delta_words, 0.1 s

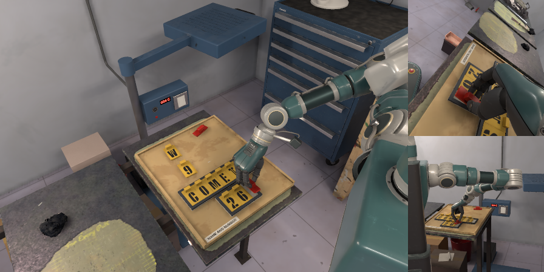R 117 743 568, 5 100 -7, -81 0 -59, 9, tips 15 31 124, 24 56 125, 6 55 125, -10 40 61, -21 40 55. Camera 808, -3 69 72, 100 4 0

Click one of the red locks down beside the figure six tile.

R right 0 tipaway 0 close 9t502517495i498493497m500490495r500501497l500501498
